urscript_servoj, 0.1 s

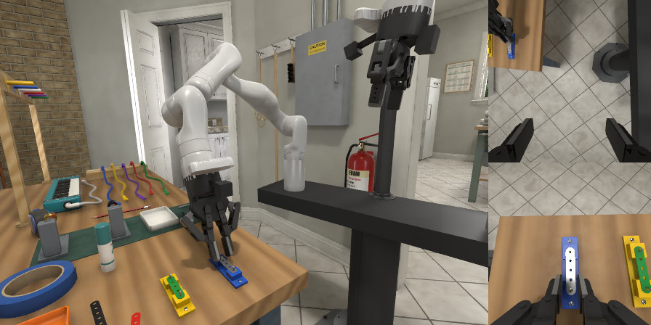R joints -6 58 -31 69 2 47 68, 686 -110 822, 9 44 -89, 98 -21 0, 20. L joints 15 15 -16 83 0 77 65, 443 105 1088, 6 -12 -99, -99 10 -7, 85. Camera 951 223 1070, -70 -68 -19, -69 72 -4
servoj([-0.1117, 1.0179, -0.5406, 1.1978, 0.0275, 0.8203, 1.1886]) # right
rq_move(195) # right
servoj([0.2592, 0.2549, -0.2853, 1.4505, -0.0011, 1.3377, 1.1395]) # left
rq_move(0) # left

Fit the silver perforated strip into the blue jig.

servoj([-0.1135, 1.0023, -0.5432, 1.1870, 0.0250, 0.8452, 1.1840]) # right
rq_move(121) # right
